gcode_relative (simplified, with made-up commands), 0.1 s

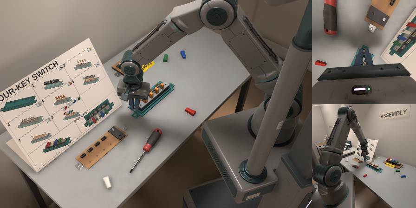R 327 428 65, 0 0 -100, 50 87 0, 8. Base. Camera -538 646 1076, 63 -22 -75, -32 -95 1

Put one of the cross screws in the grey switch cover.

G91 G1 X5.3 Y-5.8 Z-1.4 A0.0 B0.0 C0.0 S6.0
